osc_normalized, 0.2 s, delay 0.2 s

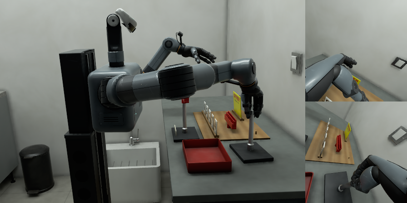R 582 -41 1021, 2 -4 -100, 53 84 -2, 1, tips 18 36 123, 23 47 122, 6 59 126, -13 49 121. L 442 392 1186, 59 -59 -55, -71 -71 0, 96, tips 17 13 122, 29 -106 124, 6 -107 125, -18 -107 121. Base. Camera 326 -1173 1384, -11 96 -26, 99 10 -5

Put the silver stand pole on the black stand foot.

[0.027, -0.024, -0.001, -0.007, 0.066, -0.444, 1.00, 0.001, -0.101, 0.037, 0.005, 0.034, 0.017, 0.000, 0.078, 0.040, 0.000, 0.000, 0.000, 0.000, 0.000, 0.000, 0.000, 0.000, 0.000, -1.00, 0.000, 0.000, 0.000, 0.000, 0.000, 0.000, 0.000, 0.000, 0.000, 0.000, 0.000, 0.000, 0.000, 0.000, 0.002]
